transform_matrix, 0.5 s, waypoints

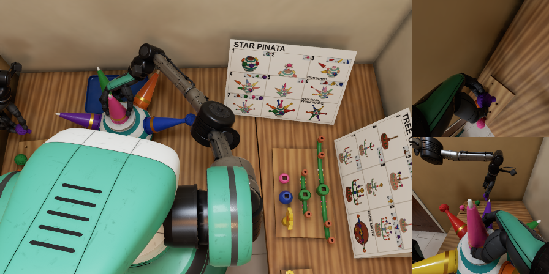R 421 115 219, -65 10 -75, 16 99 0, 48, tips 15 15 124, 25 78 125, 7 79 125, -10 43 56, -22 42 51. L 408 466 142, -44 -38 -82, -4 -90 43, 29, tips 15 -25 124, 24 -69 125, 6 -68 125, -10 -43 55, -22 -42 51. Base. Camera -131 -160 1312, 38 0 -92, -2 -100 0
right matrix: -0.740 0.156 -0.655 0.421 0.119 0.988 0.100 0.115 0.662 -0.004 -0.749 0.219; gripper: 0.048; thumb: 0.015 0.015 0.124; index: 0.025 0.078 0.125; middle: 0.007 0.079 0.125; ring: -0.010 0.043 0.056; little: -0.022 0.042 0.051
left matrix: 0.899 -0.035 -0.436 0.408 -0.218 -0.900 -0.377 0.466 -0.380 0.434 -0.817 0.142; gripper: 0.029; thumb: 0.015 -0.025 0.124; index: 0.024 -0.069 0.125; middle: 0.006 -0.068 0.125; ring: -0.010 -0.043 0.055; little: -0.022 -0.042 0.051
base: 0.000 0.000 0.000

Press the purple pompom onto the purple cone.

right matrix: -0.740 0.155 -0.655 0.420 0.121 0.988 0.097 0.114 0.662 -0.008 -0.749 0.215; gripper: 0.033; thumb: 0.015 0.042 0.118; index: 0.023 0.064 0.123; middle: 0.006 0.067 0.122
left matrix: 0.867 -0.203 -0.455 0.425 -0.461 -0.675 -0.576 0.442 -0.190 0.710 -0.679 0.183; gripper: 0.014; thumb: 0.018 -0.054 0.114; index: 0.022 -0.053 0.121; middle: 0.006 -0.055 0.119; ring: -0.010 -0.044 0.055; little: -0.021 -0.041 0.051
